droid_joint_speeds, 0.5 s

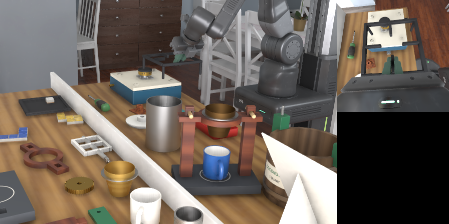R joints -2 27 119 -52 50 -48, 415 -163 967, -1 -61 -80, -100 1 0, 8. Torso joints 453. Base. Camera 1314 1323 1403, -47 -81 -34, -87 49 4

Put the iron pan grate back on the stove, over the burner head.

[0.69, 0.19, -0.28, -0.28, -0.28, -0.39, 1.00, 0.000, 0.000, 0.000, 0.000]
